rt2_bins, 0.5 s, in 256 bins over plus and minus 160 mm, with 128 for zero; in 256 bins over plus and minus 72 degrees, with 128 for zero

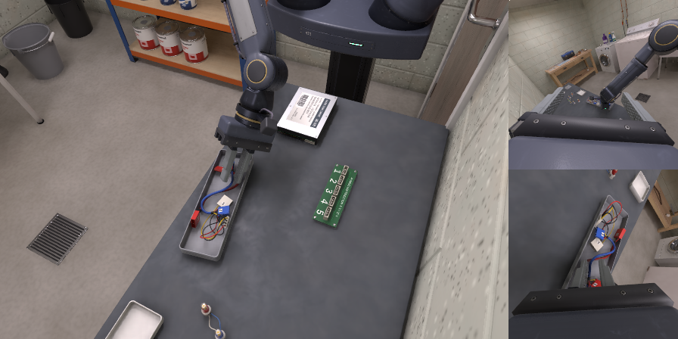R 695 -52 855, 63 -10 -77, 55 -65 53, 20. L 382 139 1229, 78 -60 -17, -61 -66 -43, 110. Camera 1042 213 1469, -50 -30 -81, -44 90 -6

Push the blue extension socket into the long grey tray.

0 114 131 174 128 128 128 180 128 128 128 128 128 128 0
